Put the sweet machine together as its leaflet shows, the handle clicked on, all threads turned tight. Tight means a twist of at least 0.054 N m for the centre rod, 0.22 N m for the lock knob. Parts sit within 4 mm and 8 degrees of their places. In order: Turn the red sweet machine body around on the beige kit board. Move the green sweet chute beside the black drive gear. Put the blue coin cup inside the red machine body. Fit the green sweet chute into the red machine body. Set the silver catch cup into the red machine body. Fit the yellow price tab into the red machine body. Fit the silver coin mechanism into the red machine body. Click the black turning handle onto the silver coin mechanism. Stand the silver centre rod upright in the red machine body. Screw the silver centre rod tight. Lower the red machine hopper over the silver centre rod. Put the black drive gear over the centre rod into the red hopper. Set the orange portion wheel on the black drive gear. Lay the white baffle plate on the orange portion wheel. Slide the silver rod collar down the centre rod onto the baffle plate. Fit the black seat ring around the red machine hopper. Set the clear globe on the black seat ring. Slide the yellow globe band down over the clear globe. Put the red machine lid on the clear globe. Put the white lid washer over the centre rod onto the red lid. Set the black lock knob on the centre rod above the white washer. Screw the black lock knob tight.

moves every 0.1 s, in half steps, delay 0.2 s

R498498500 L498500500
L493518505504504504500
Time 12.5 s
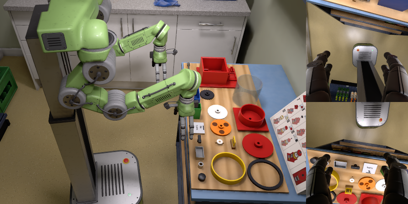C544 R536735461500600500483500599126t518426647i518574647m482574647r482426647e465700454 L510735550500600500517500401126t518574647i518426647m482426647r482574647e437699550

L484546514507510509500
R498500500 L476570522510516515500
L473584527512522517500
L471588527512522517500
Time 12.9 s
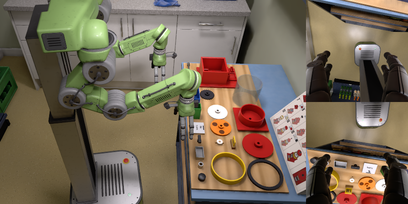C544 R536735461500600500483500599126t518426647i518574647m482574647r482426647e465700454 L506746554492599506508506401126t518574647i518426647m482426647r482574647e436701550

L469588527510520515500
L465590527509520515500
L461598528508522517500
L459600528508524517500
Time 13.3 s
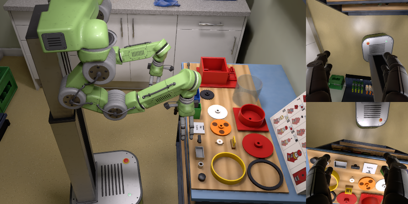C544 R536735461500600500483500599126t518426647i518574647m482574647r482426647e465700454 L499766560481597515491513401126t518574647i518426647m482426647r482574647e434708550

L455600526506524517500
L451600523504524517500
L447600523503524514500
L444596520501522514500
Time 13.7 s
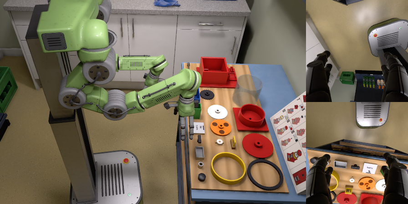C544 R536735461500600500483500599126t518426647i518574647m482574647r482426647e465700454 L490788566471593523472515405126t518574647i518426647m482426647r482574647e432714550

L438594516499522514500
L436592513497524514500
L431592511494526516500
L429588509494524516500
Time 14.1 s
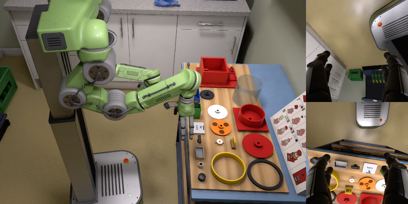C544 R536735461500600500483500599126t518426647i518574647m482574647r482426647e465700454 L477808569465590527454509411126t518574647i518426647m482426647r482574647e428719550

L425584506493520513500
L419582502491518511500
L416578497491516509500
L414574493489516509500
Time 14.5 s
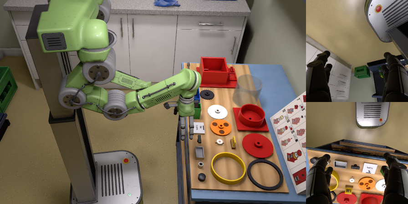C544 R536735461500600500483500599126t518426647i518574647m482574647r482426647e465700454 L460826570460587528441498419126t518574647i518426647m482426647r482574647e426723550

L410570491487514509500
L407566488487512507500
L403560484487510507500
L404556480487510507500
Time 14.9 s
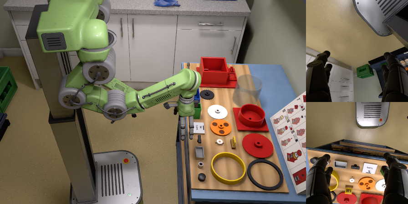C544 R536735461500600500483500599126t518426647i518574647m482574647r482426647e465700454 L443839568457587525435489425126t518574647i518426647m482426647r482574647e422725549

L404554478485510507500
L410548479485506507500
L421540482487504505500
L447528486
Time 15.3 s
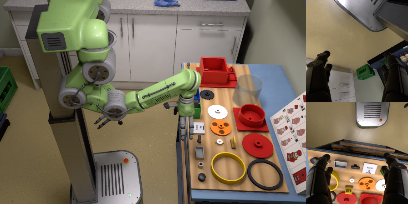C544 R536735461500600500483500599126t518426647i518574647m482574647r482426647e465700454 L421852563453586518431477431126t518574647i518426647m482426647r482574647e419727549

L477512492496502500500
hold
hold
hold
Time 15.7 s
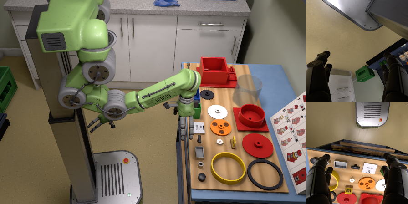C544 R536735461500600500483500599126t518426647i518574647m482574647r482426647e465700454 L416855562453587517430475433126t518574647i518426647m482426647r482574647e419728548

hold
R501500494498498500500
R503502488494494499500
R504502478488492497500
R507502471484488496500
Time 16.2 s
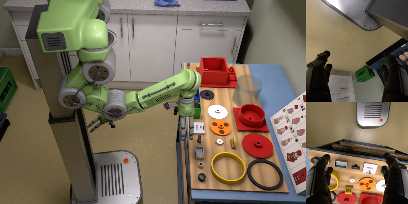C544 R537736460500600497481503598126t518426647i518574647m482574647r482426647e465700454 L416854562453587517430475433126t518574647i518426647m482426647r482574647e419728548

R508502461480484498500
R511502453476482498500
R514500445472478497500
R517496437466474498500
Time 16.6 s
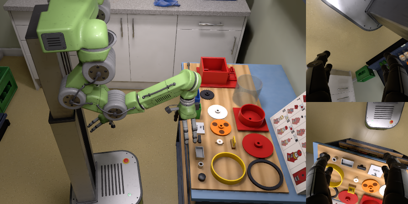C544 R538736452503599485472516595126t518426647i518574647m482574647r482426647e465701454 L416854562453587517430475433126t518574647i518426647m482426647r482574647e419728548

R519490432462470500500
R522484428458466502500
R526476422451464503500
R528466420447462505500e496502500
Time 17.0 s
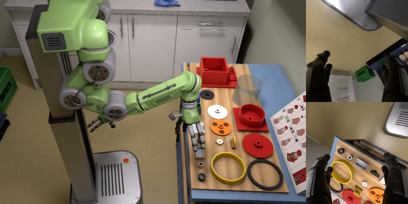C544 R543734437509592461452538579126t518426647i518574647m482574647r482426647e465702454 L416854562453587517430475433126t518574647i518426647m482426647r482574647e419728548

R532456423445458508500e494500499
R536446425440456514500e496502500
R541436432434454517500e496506500
R546426440429454521500e496506500
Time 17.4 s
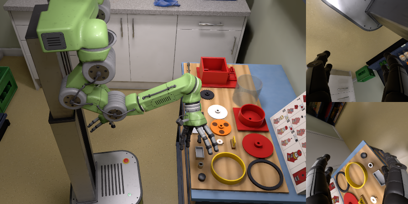C544 R551723418522568430428560535126t518426647i518574647m482574647r482426647e464702454 L416854562453587517430475433126t518574647i518426647m482426647r482574647e419728548

R549416453423454526500
R554408467418454530500
R560404486416454534500
R564402507414456537500
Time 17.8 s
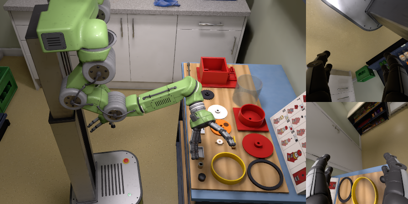C544 R561707409536534413415551484126t518426647i518574647m482574647r482426647e464703454 L416854562453587517430475433126t518574647i518426647m482426647r482574647e419728548

R568404527410458539500
R571410550405458540500
R573422570401460540500
R573438590399462540500
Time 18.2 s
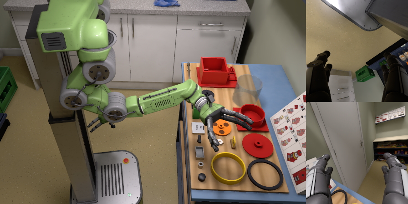C544 R576686414559493420419501441126t518426647i518574647m482574647r482426647e464704454 L416854562453587517430475433126t518574647i518426647m482426647r482574647e419728548

R571458606399462540500
R570480622399462540500e500510500
R563504629399464540500e502512500
R556528635398464538500
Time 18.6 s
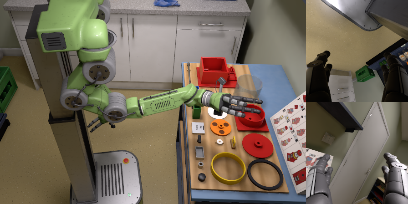C544 R592675436582467454445437446126t518426647i518574647m482574647r482426647e464705454 L416854562453587517430475433126t518574647i518426647m482426647r482574647e419728548

R547554632400462538500
R535582626402462538500
R524604617402460538500
R511620604406460538500e510510499
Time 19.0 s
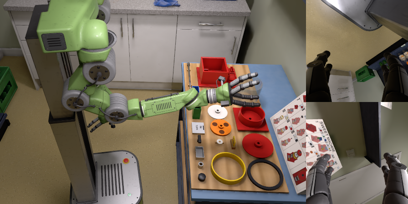C544 R603689468597478506478403505126t518426647i518574647m482574647r482426647e466706454 L416854562453587517430475433126t518574647i518426647m482426647r482574647e418728548

R501630587410458539500e512502499
R491630565419458540500e518498500
R485626547429460541500
R481610528441462542500
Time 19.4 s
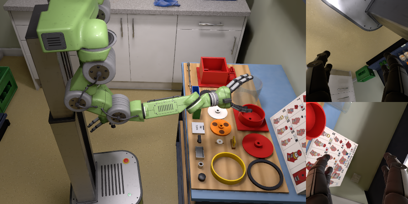C544 R604713484593513533492416554126t518426647i518574647m482574647r482426647e468707455 L417854562453587517430475433126t518574647i518426647m482426647r482574647e419728548

R480590514451464543500e542488500
R482570502461470542500e548486501
R483550492471474543500e554480500
R484528484478478542500e556474500
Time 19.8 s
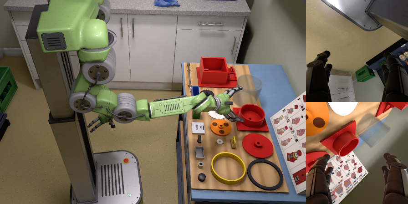C544 R599736488571555543497442581126t518426647i518574647m482574647r482426647e476705455 L416854562453587517430475433126t518574647i518426647m482426647r482574647e419728548

R484512478480482540500e559470498
R483500472480486538500e557468498
R481490466480488536500e555464498
R480482460480490534500e551462495
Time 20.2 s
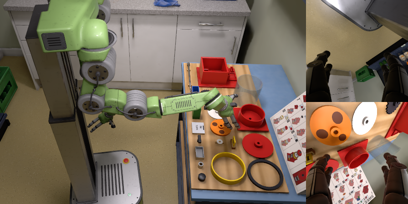C544 R595739483547578540501454589126t518426647i518574647m482574647r482426647e488699455 L417854562453587517430475433126t518574647i518426647m482426647r482574647e419728548

R480476456481492532500e547460495 Le496502498
R479472454481494530500e543462494
R479468450479494526500
R479464448479494524500
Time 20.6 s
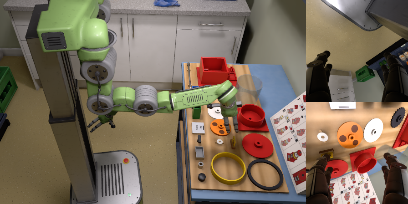C544 R591734473527591530505467594126t518426647i518574647m482574647r482426647e497692454 L416854562453587517430475433126t518574647i518426647m482426647r482574647e419728548

R479464450480494522500e531464493
R481462450482494518500e529470495
R483464452482496516500e525472495
R485464454482496514500
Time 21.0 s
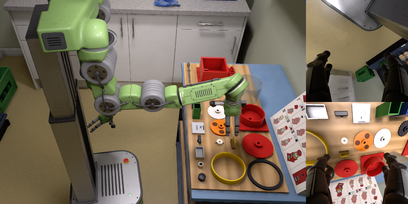C544 R587727462512598518504481598126t518426647i518574647m482574647r482426647e503684452 L417854562453587517430475433126t518574647i518426647m482426647r482574647e419728548

R486466458483496512500
R488468461485498510500
R489472467487498509500e514482497
R491474471489498507500
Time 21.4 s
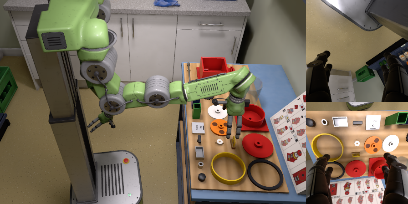C544 R584721454504600508503492600126t518426647i518574647m482574647r482426647e507677451 L416854562453587517430475433126t518574647i518426647m482426647r482574647e419728548

R492480477491498505500
R494484483494500503500
R495490487494500503500
R497492494
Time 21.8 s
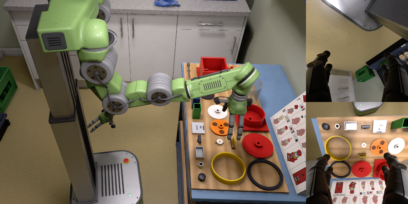C544 R583717448500600501502499600126t518426647i518574647m482574647r482426647e508675451 L417854562453587517430475433126t518574647i518426647m482426647r482574647e419728548

hold
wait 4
R496496502
hold
hold
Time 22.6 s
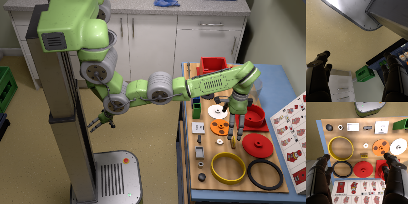C544 R583716447500600500502500600126t518426647i518574647m482574647r482426647e509674451 L416854562453587517430475433126t518574647i518426647m482426647r482574647e419728548

hold
Rt500499500i500501500m500501500r500499500
Rt500493496i500507496m500507496r500493496
Rt500483490i500517491m500517491r500483491
Rt500477484i500524485m500524485r500476485
Rt500480484i500523485m500523485r500477485
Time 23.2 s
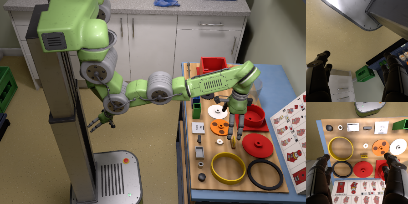C544 R583716448500600500502500600126t518419643i518580644m482580644r482420644e509674451 L416854562453587517430475433126t518574647i518426647m482426647r482574647e419728548

hold
hold
Ri500502498
hold
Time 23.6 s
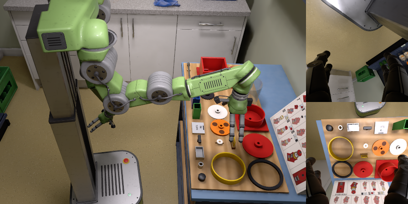C544 R583716448500600500502500600126t518400628i518601630m482601630r482399630e509674451 L416854562453587517430475433126t518574647i518426647m482426647r482574647e419728548

R498496500 L498498502
R498486500e502494500 L498486502e500488498
R498470500e502476500 L498470500e502472500
R498454500e500458500 L498456500e500458502
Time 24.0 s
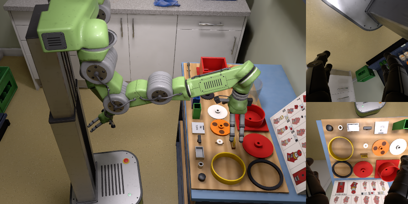C544 R583715448500600500502500600126t518399627i518602629m482602629r482398629e509673451 L417853562453587517430475433126t518574647i518426647m482426647r482574647e418727548

R496446500e500448500 L500446500e494450499
R496442500e500446500 L498444500e492450499
R498446500e500450500 L498448500e496452500
R498452502e500454500 L498454500e500454500
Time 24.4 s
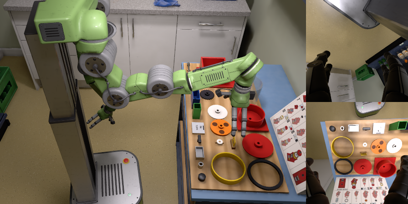C544 R583703447500600500502500600126t518399627i518602629m482602629r482398629e509663451 L416841562453587517430475433126t518574647i518426647m482426647r482574647e417717548

R498460502e500460500 L500462500e510460501
R498476500e498472500 L500476500e518472502
R498490500
hold
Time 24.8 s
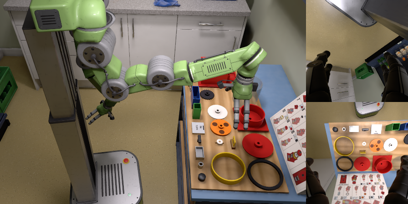C544 R583696447500600500502500600126t518399627i518602629m482602629r482398629e509654451 L416834562453587516430475433126t518574647i518426647m482426647r482574647e419708548

hold
hold
hold
R498498500 B502502499
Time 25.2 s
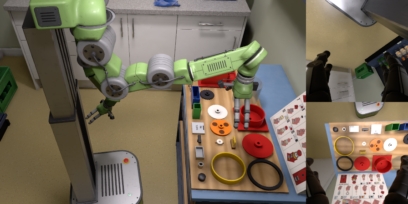C544 R583696447500600500502500600126t518399627i518602629m482602629r482398629e509654451 L417834562453587517430475433126t518574647i518426647m482426647r482574647e419708548

B507508496
B516517491
B525527485
B533535481
B539541477
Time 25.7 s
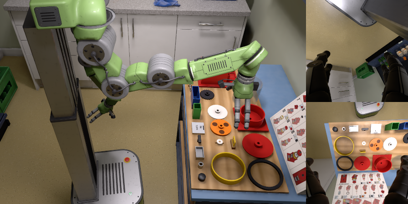C544 R584696448500600500504500600126t518399627i518602629m482602629r482398629e512654456 L421834566454587518429476434126t518574647i518426647m482426647r482574647e425708555

B544545475
B546547474
B545547474
B542544475
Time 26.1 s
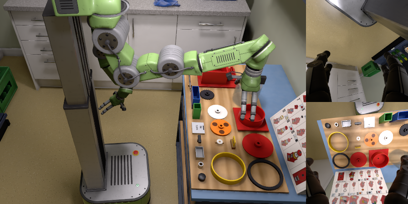C544 R596696460500600500511500599126t518399627i518602629m482602629r482398629e524654471 L440835587455587520425475439126t518574647i518426647m482426647r482574647e444708576

B538540478
B532533482
B525526486
B516517490
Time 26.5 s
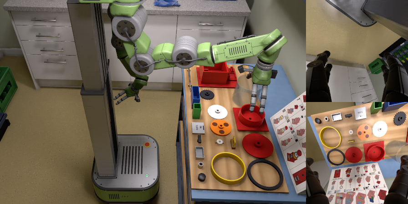C544 R608696470499600500518501598126t518399627i518602629m482602629r482398629e535654484 L463835609456587524420475445126t518574647i518426647m482426647r482574647e462708595

B507508495
hold
hold
hold
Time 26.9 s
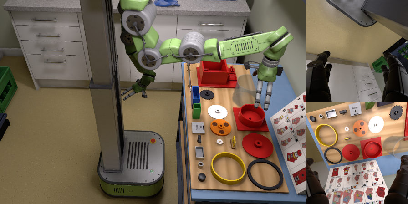C544 R612696472499600499520501598126t518399627i518602629m482602629r482398629e538654487 L468835614456587524420475446126t518574647i518426647m482426647r482574647e467708599

hold
hold
hold
hold
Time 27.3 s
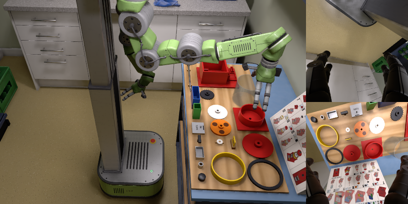C544 R610696470500600500520500598126t518399627i518602629m482602629r482398629e539654487 L467834613457587525419475446126t518574647i518426647m482426647r482574647e467708599

hold
hold
hold
R505506534500512500500t500505504i500494503m500494503r500506503
